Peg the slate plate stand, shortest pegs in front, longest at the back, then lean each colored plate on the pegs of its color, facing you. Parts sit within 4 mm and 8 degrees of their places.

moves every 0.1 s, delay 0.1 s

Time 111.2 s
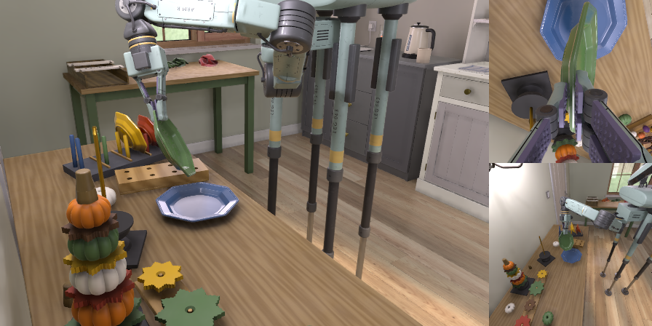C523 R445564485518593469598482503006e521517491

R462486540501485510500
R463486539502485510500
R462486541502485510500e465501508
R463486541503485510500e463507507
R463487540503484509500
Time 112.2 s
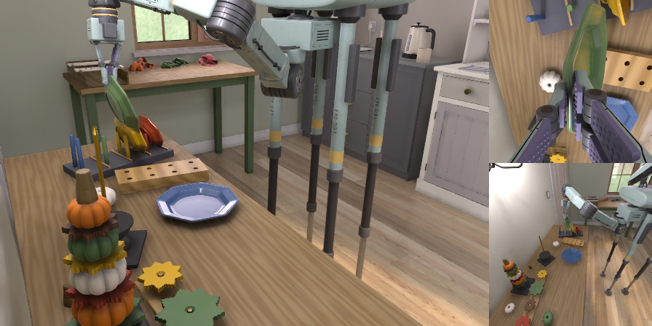C523 R406552528497599485581512557006e486517503

R471503534503488508500
R480508527502491506500
R490512516502494503500
R497508506
hold
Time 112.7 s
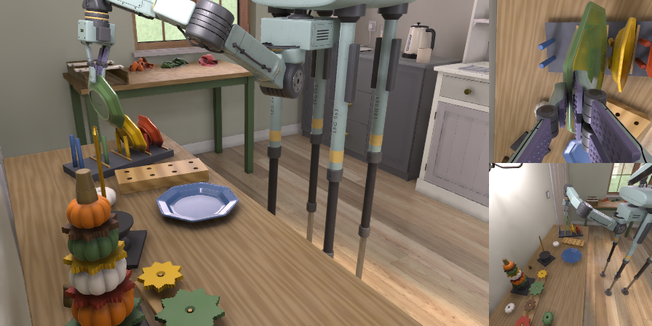C523 R395556542489599488569516570006e479518507

R501497500
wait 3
R501497500
R501497499
hold
R501497500
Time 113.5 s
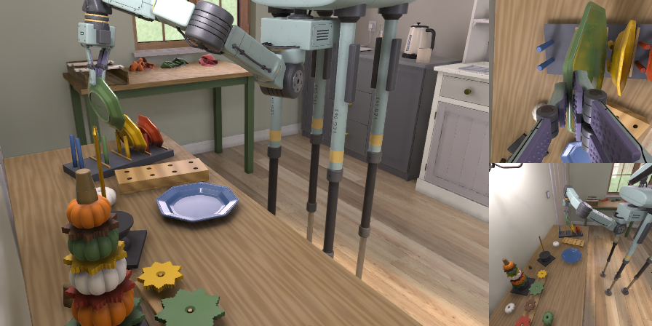C523 R395557542489599488569516571006e479519507

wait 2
R502508501499500502500e500509494
R503519503497500503500e499519489
R504529504496500503500
R504531505497501502500
R503528502
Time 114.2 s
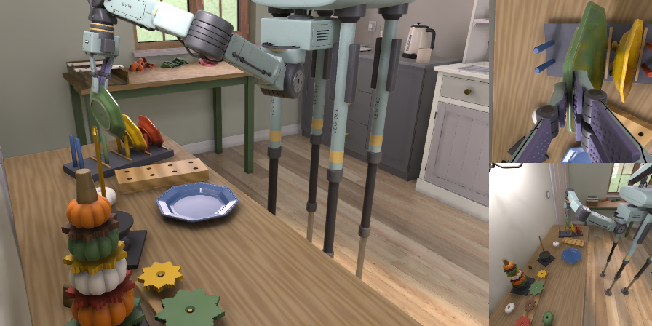C523 R396566543484597484568522570006e479525503

R501523499501500499500
R499516499
R499510500502500499500
R500506500502500498500
R500504499502500498500
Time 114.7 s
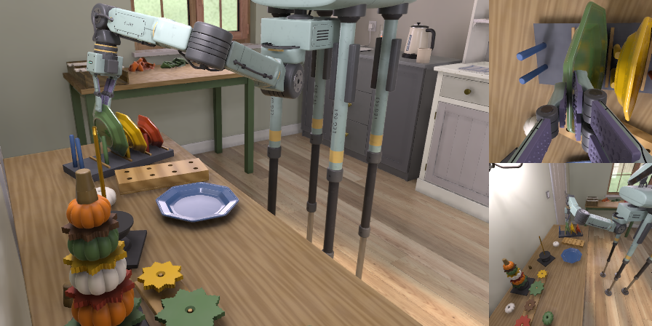C523 R396577543485598485569521570006e478530501

hold
hold
hold
hold
hold
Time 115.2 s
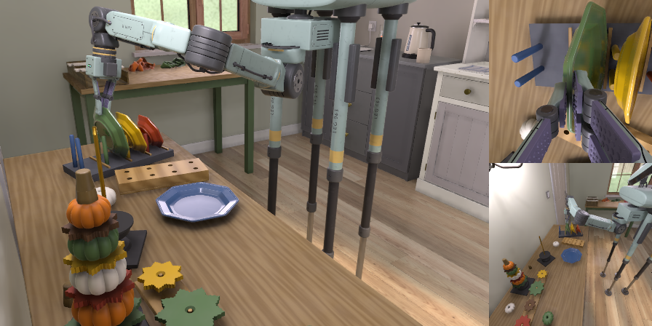C523 R396578542487598487569519570006e478531500

R501499500
hold
R501499500
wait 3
R500499500
hold
R500499501
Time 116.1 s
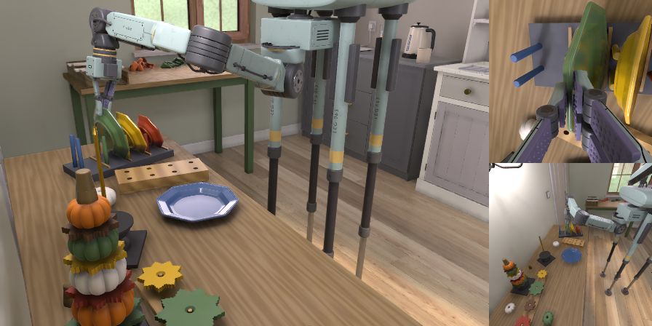C523 R396579542487598487569519570006e478531500

hold
hold
hold
R501498499
R501500499500500500516
hold
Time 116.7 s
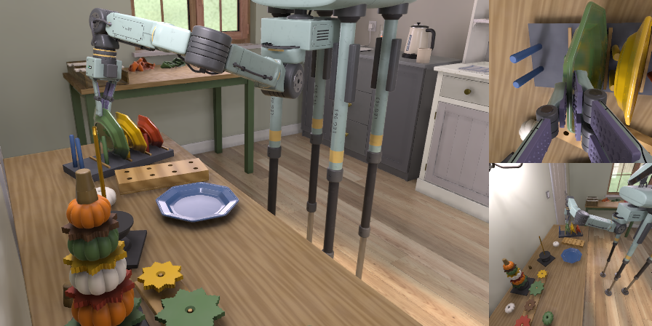C523 R396579542487598487569519570006e478531500

hold
hold
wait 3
R500501500
R500501499
R499501499
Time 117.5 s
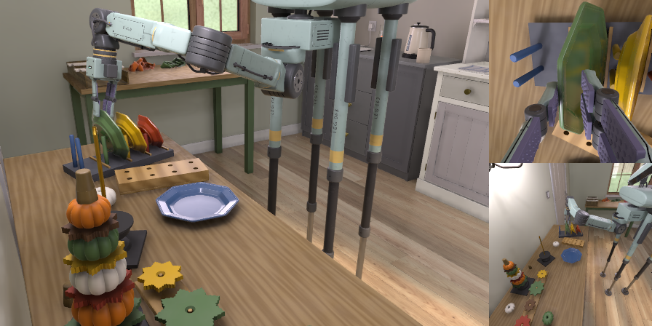C523 R396579542487598487569519570022e478531500

R499501499
R499501499
R499501499
R499501499
R499501499
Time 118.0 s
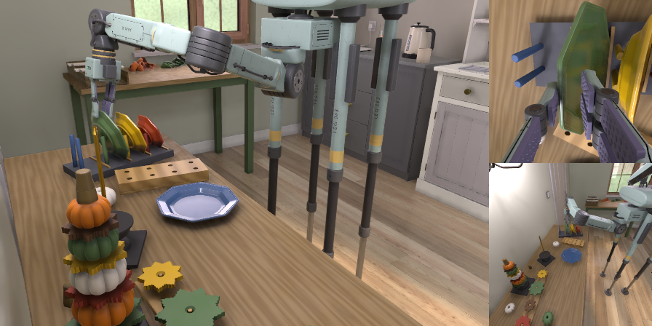C523 R395580541487598487569519570022e478532500

R499501499
R499499499
R501490501
R503478502
R508466502501498501500
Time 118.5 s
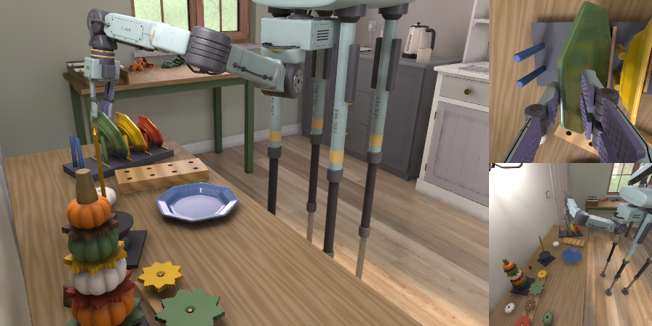C523 R395577541487598487569519570022e478530501

R514461499502495502500
R525469490505490503500
R533482482507486504500
R535494477508483505500
R535502476509483505500
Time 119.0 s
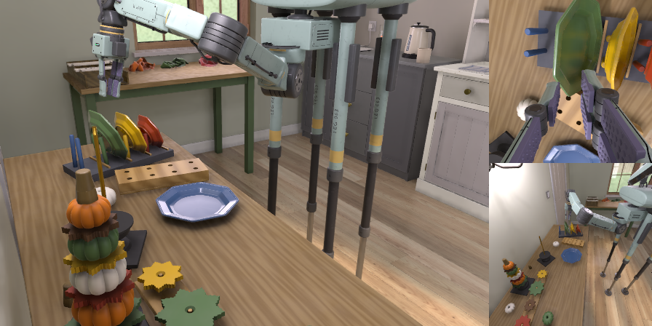C523 R407563537483598492556516581022e494525494

R535507475509483505500e549519474
R535510474509483505500e550521477
R534512474509483505500
R533513475509483505500
R534514474510483505500
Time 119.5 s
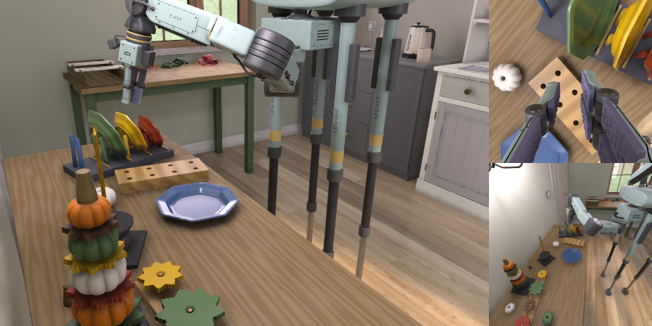C523 R425567523474596501526506596022e522535482

R533513474510483504500
R534514474510483504500
R534514474510484504500
R534514473510484503500
R534513474510484503500
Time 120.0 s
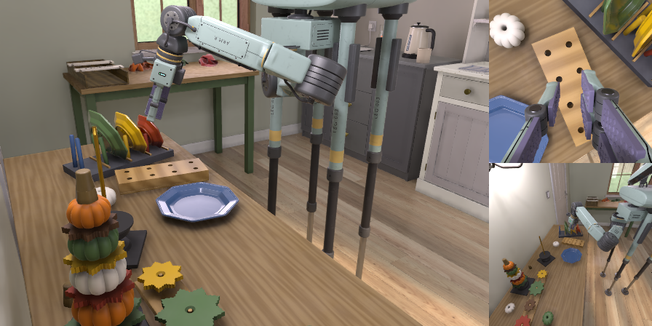C523 R443574509464593509496489599022e550550482

R534514474511483503500
R534514474512484503500
R534514473512484502500
R533513474512485502500
R534513474512485502500
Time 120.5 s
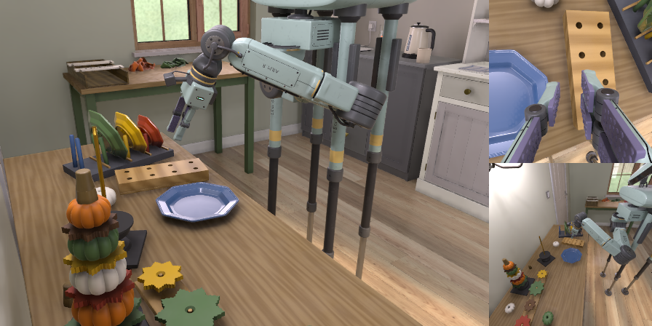C523 R460581497456588515471470591022e570563488

R533514474512485502500e530527522
R534514474513485501500e526526522
R533513475514486501500
R533514474514486501500
R532516475513486501500
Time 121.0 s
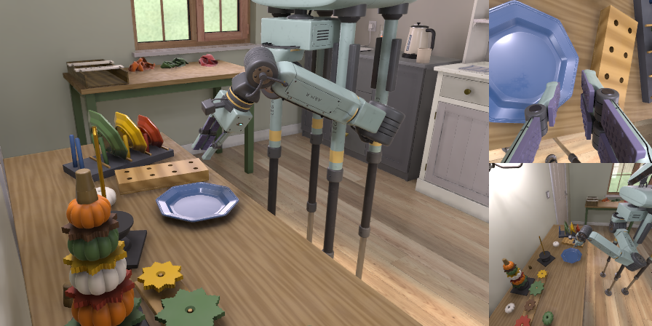C523 R478588483447582523450448569022e586577500

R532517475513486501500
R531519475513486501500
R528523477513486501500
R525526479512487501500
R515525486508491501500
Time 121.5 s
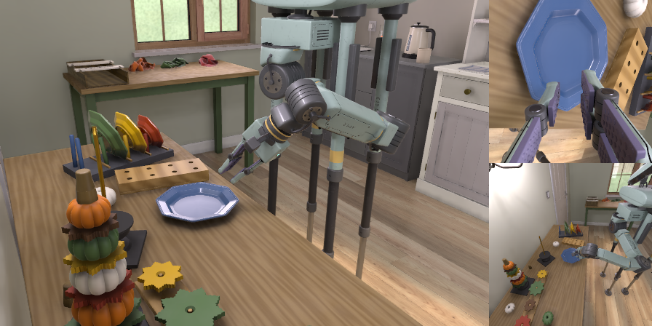C523 R494598470438574527437433539022e593586510

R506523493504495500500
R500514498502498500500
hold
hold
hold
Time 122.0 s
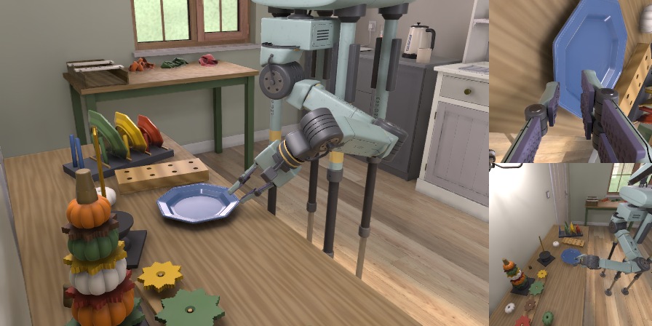C523 R498607466435570528435429527022e594591514

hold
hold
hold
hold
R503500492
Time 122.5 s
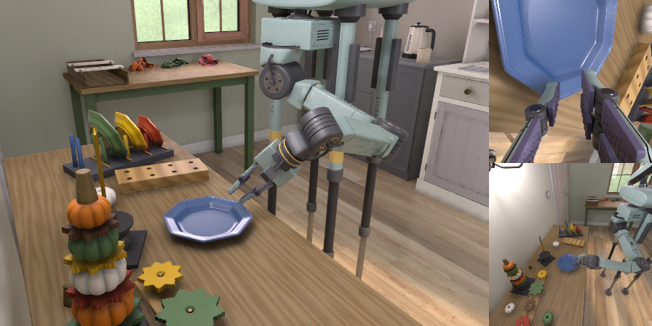C523 R498607466435571528435429527022e594591514

R507500484
R510500475
R512500470
R513500468
R512500470
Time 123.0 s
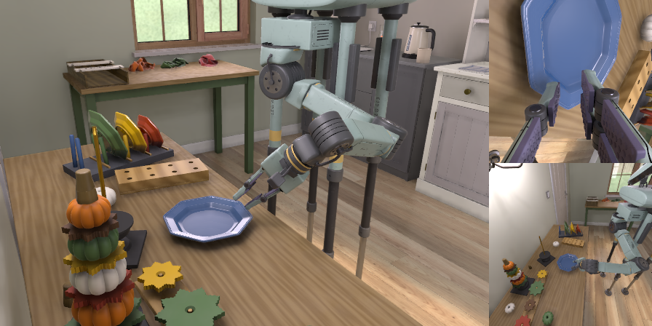C523 R503607454435570528435429527022e591588508

R510500476
R506500484
R503500493
hold
hold
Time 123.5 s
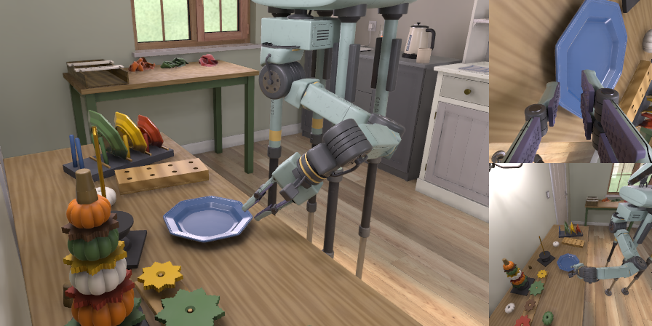C523 R506607445435570528435429527022e588585505

R500500500
R500501500
R499508500
R497516501
R494518503
R491515504
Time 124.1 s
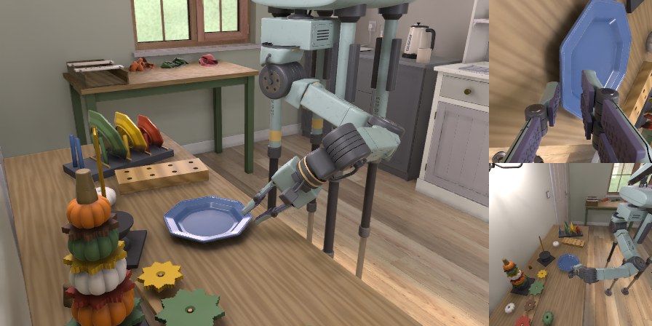C523 R506610445435570528435429527022e588587505

R490512504
R490509504
R492507504
R492505503
R492505503
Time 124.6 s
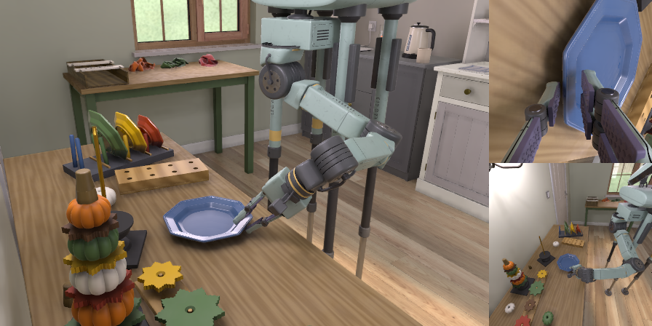C523 R501616448435571528435429527022e587591506

R493504503
R496503502
hold
hold
R500500500499500500478
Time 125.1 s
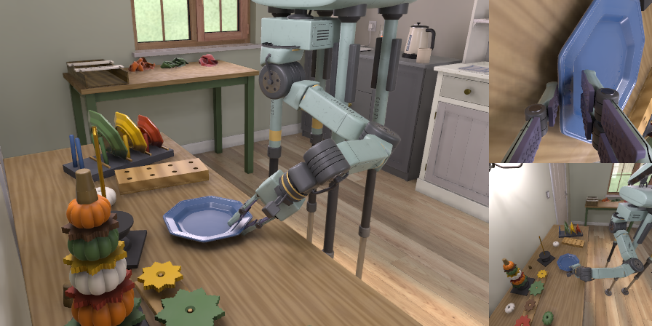C523 R498618449435571528435429527022e586592506

hold
R500500500500500500500
hold
hold
hold
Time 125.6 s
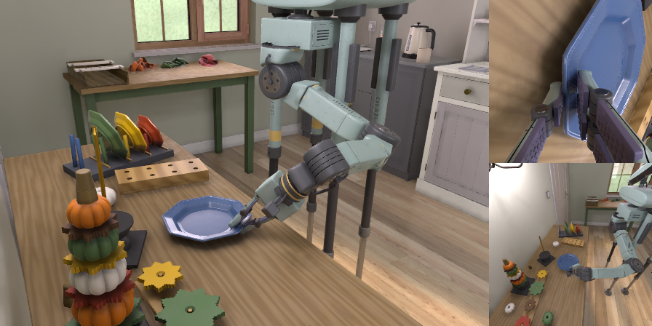C523 R498618449435571528435429528014e587592506

hold
hold
hold
hold
R500490500
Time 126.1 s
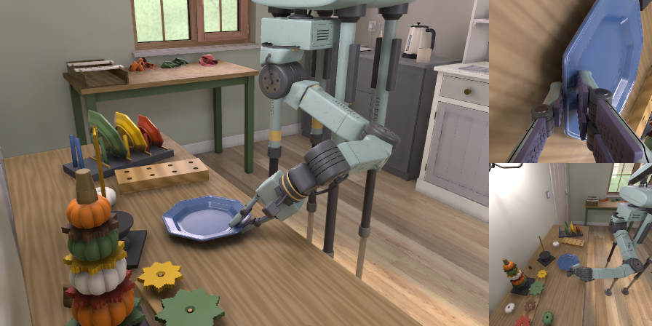C523 R498618449434570528436428527013e586592506

R500479500
R502467500
R502460500498501498500
R498453503496503498500
R491449507494506498500
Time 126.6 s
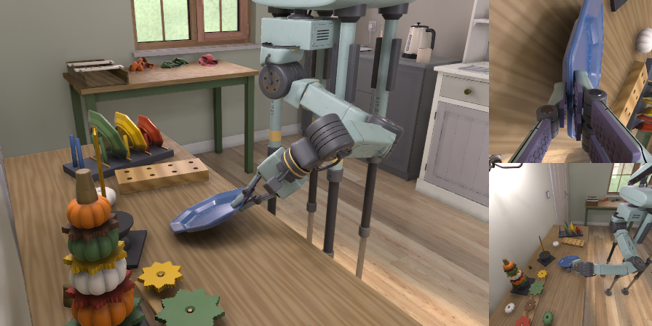C523 R498601449436571528435430530006e587583503

R482447513492509499500
R476449517491511500500
R469457521490513500500
R465463523489514500500
R463472525489514501500
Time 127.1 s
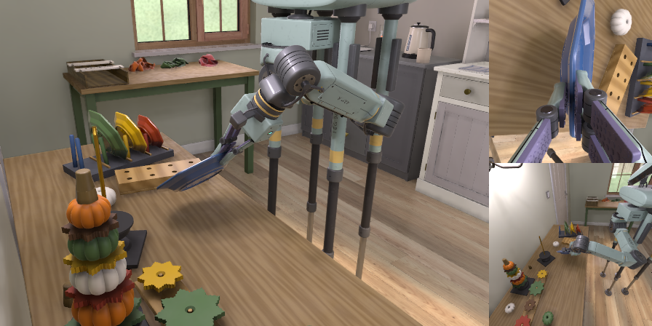C523 R486579457445579527440440552006e583569497

R461475526489515501500
R462480525489515500500
R462482524489515500500
R461483526489515501500
R461483526490515501500
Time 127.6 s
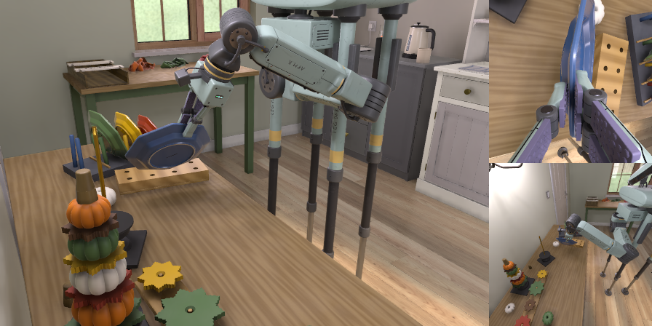C523 R464568472455587521458459581006e567556487

R460482526490515500500
R460482526490516499500
R461482525490516499500e458484490
R461482525491516499500e457482493
R461483525492516499500
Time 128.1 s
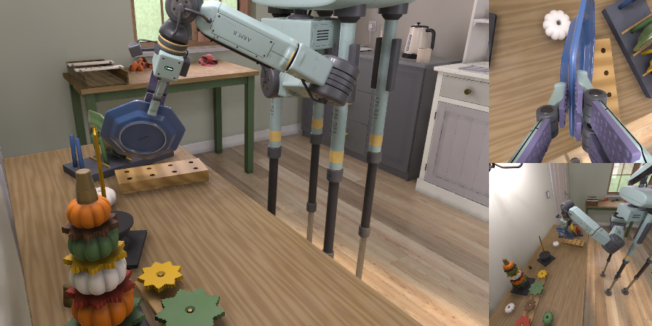C523 R444561484464592516481476595006e549546482

R461482526492516498500
R460482527491517498500
R461482526492517498500
R460482526493517498500
R462483525493516498500
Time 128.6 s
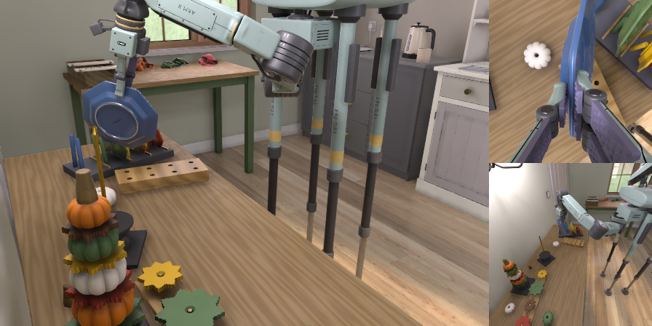C523 R421552500476597510514493599006e517531484

R462483526493517497500
R462483526493517496500
R461483526493517497500
R461484526493517497500
R462486526494517497500
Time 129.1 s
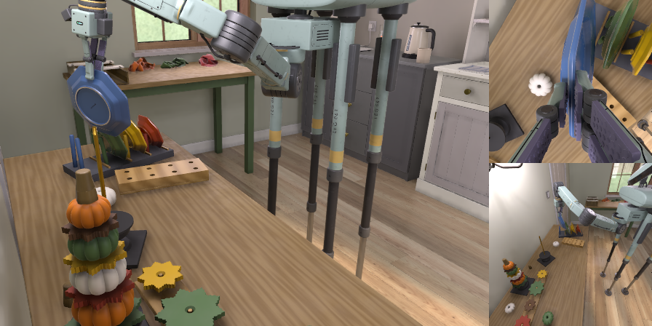C523 R400545513487599503544504589006e489522498

R462489526494517496500
R463493526493516496500
R467498524493515497500
R478506518496511498500
R489511510498506499500
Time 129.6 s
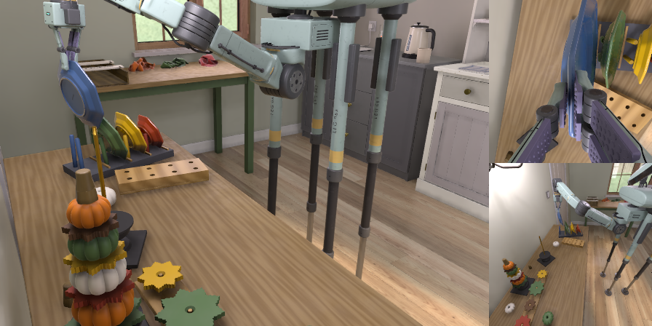C523 R382544526494600495568508573006e468520517

R496509504
R500501501499501500500
R501496500
R501496500500500500500
R501498500
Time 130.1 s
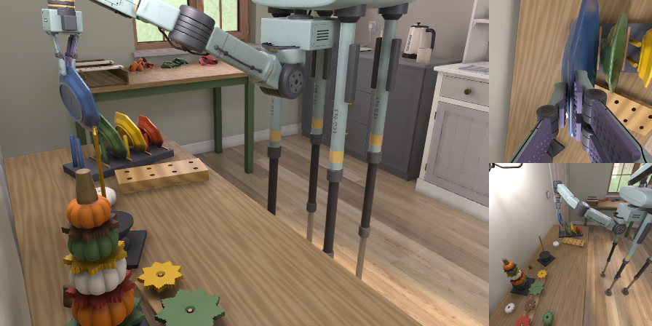C523 R381547527494600493570509571005e467521517

R502506501
R503515502500500501500
R504524503499500501500
R505529503
R504529503499500500500
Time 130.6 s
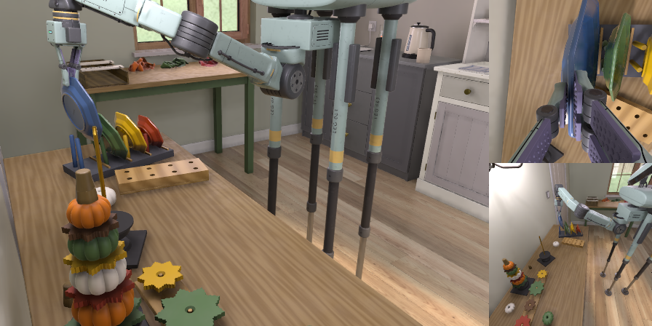C523 R382558528492599492569511571005e470525511

R503527502
R501522501
R500517498502500498500
R499510498
R499506499502500498500
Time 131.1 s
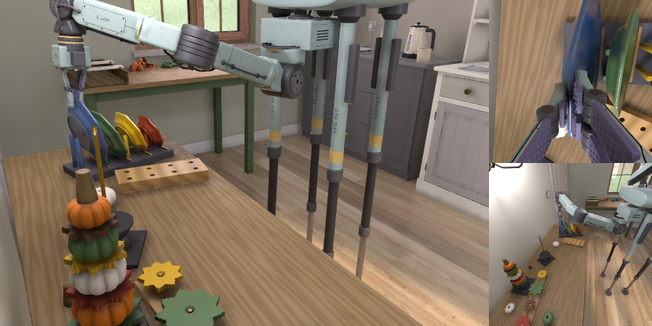C523 R382571528494600493569509571005e470531507

R499503500
R500501500502500498500
R500499499
hold
hold
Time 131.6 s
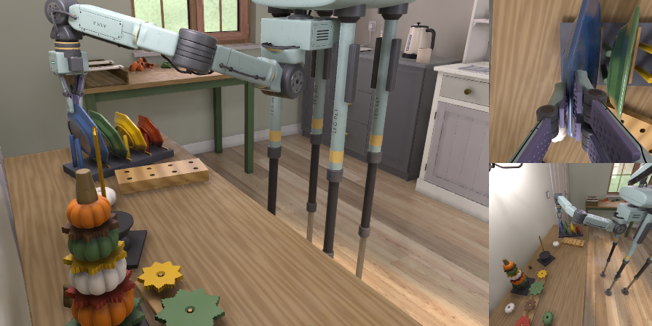C523 R382573528496600496570506572005e469533507

hold
R501498501
R501499501
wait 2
R500497500
hold
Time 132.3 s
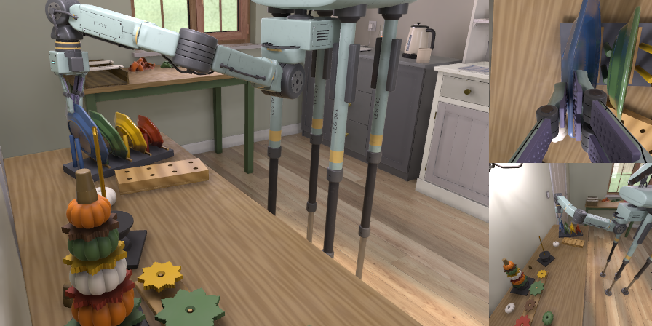C523 R382573528496600496570506572005e469533507

hold
hold
R501500501500500500516
hold
R500500501500500500500
R500500500
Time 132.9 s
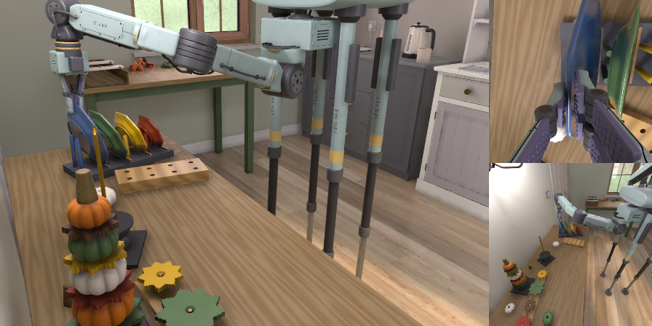C523 R382573528496600495570506572015e469533507

hold
hold
R500500500
R500501499
R499502499
R499502499
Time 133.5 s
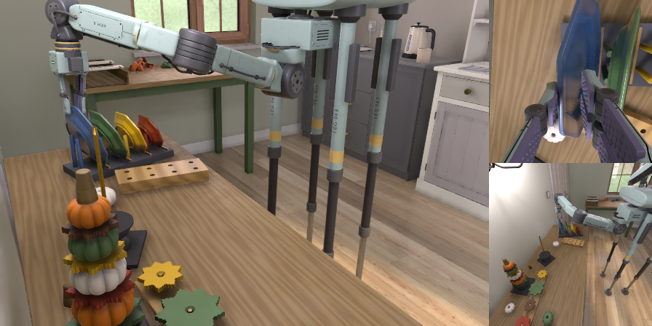C523 R382573528496600495570506571022e469533507

R499502499
hold
R499502499
R499502499
hold
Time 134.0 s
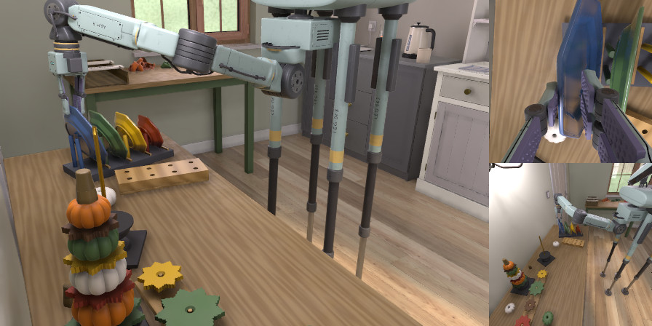C523 R381573527496600495570506572022e469533507

R500501500
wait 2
R500500499
R499500499
R499500499
R499500499
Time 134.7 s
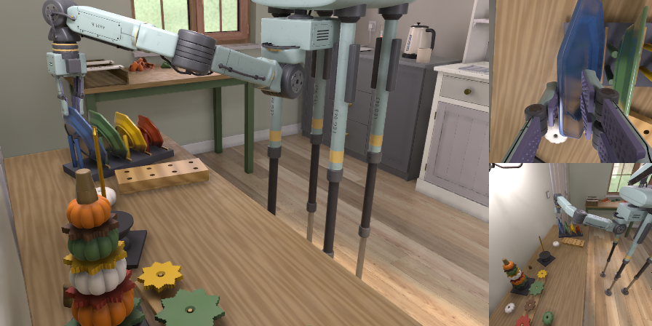C523 R380574526496600495570506572022e468533508

R499500499
R499500499
hold
hold
hold
R502499501
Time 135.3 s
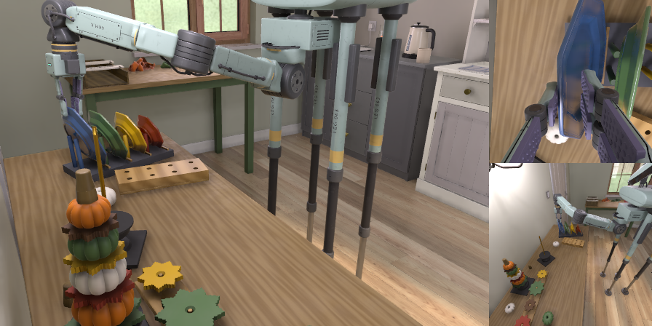C523 R380574526496600495570506572022e468534508

R503498503500500500478
R504498504
R504498504
R503499503
R502500502
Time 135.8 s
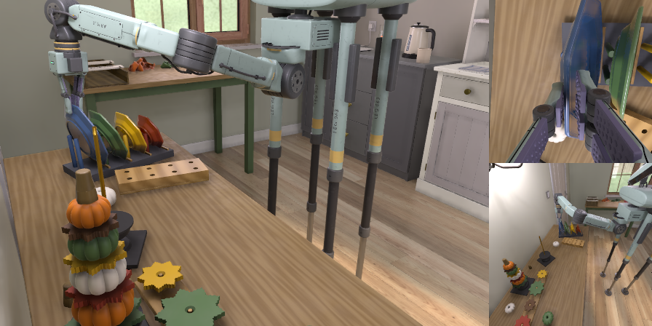C523 R381573527496600495570507572007e469533507

hold
R501500501
R501499501500501500500
R501497501499501501500
R500496500498500502500
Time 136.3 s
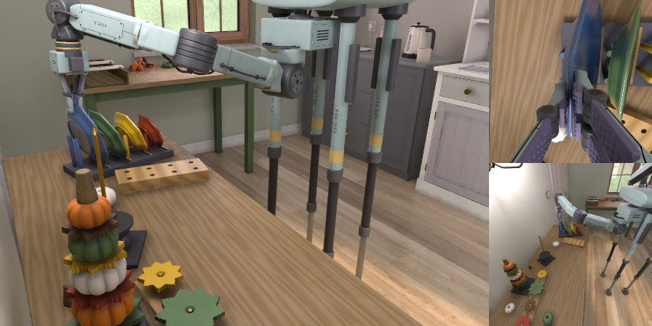C523 R382573528495600495570507571005e469533507

R499495500497500503500
R499495499497500503500
R500495500497500502500
R501497500
R501500501500500501500
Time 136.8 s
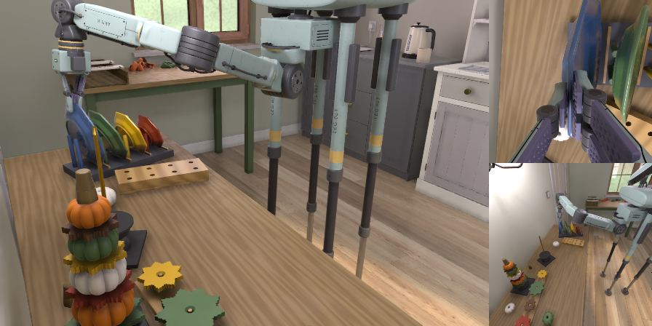C523 R382572528491599490570514571005e471531506

hold
hold
hold
hold
R499496499499500500500
R499496498498500501500
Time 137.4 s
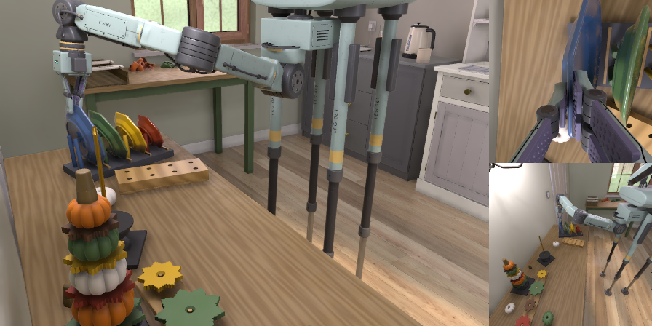C523 R382573528490599490569514571005e471532506

R499497499
R500499500
hold
hold
hold
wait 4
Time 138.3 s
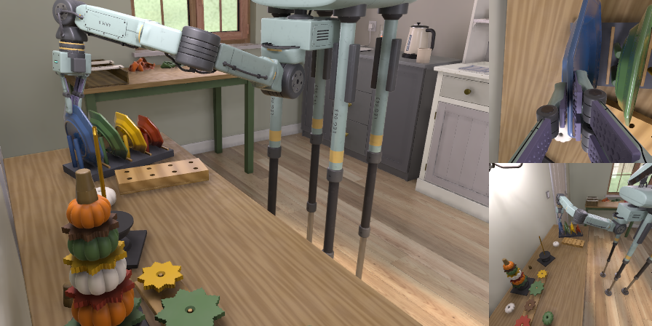C523 R381573527490599489569515570005e471532506

R500498501500500500510
R500498501500500500516
hold
R501500500
hold
hold
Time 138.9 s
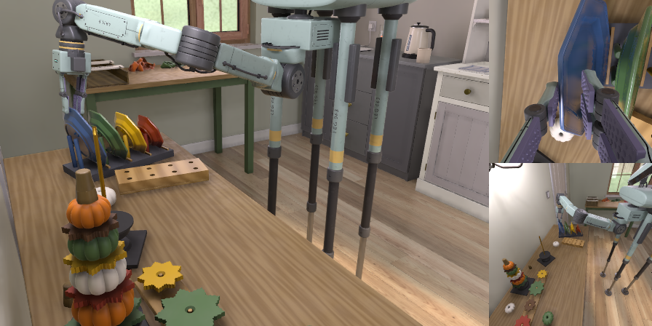C523 R381573527489599489569515570022e471531506

hold
R501501501504500497500
R502500502507500494478
R502501502505500495500
hold
